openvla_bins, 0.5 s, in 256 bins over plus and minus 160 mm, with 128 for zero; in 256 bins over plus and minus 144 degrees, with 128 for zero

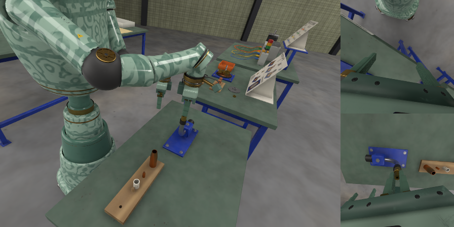R 58 -8 655, -14 80 59, -17 56 -81, 12. L -52 -70 913, -14 80 58, 11 -57 81, 110. Base. Camera 1376, 14 -80 -58

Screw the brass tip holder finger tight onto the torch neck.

128 128 128 121 167 157 18 128 128 128 128 128 128 255 128 128 128
